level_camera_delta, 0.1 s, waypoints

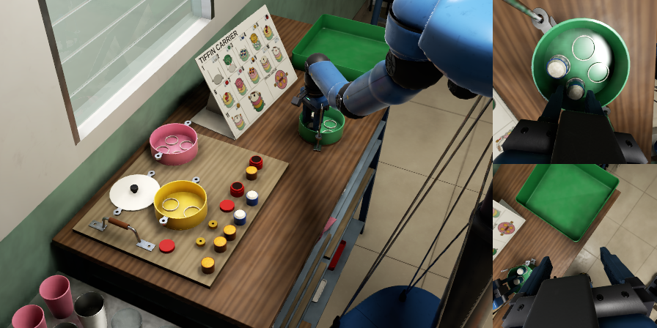R 513 974 1710, -13 91 40, 95 0 31, 94. L 218 1215 1507, 0 100 0, 55 0 -84, 43. Base. Camera 2122, 0 68 73, 100 0 0

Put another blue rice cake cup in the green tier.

R499499500499500499500 L480470495 B500499500
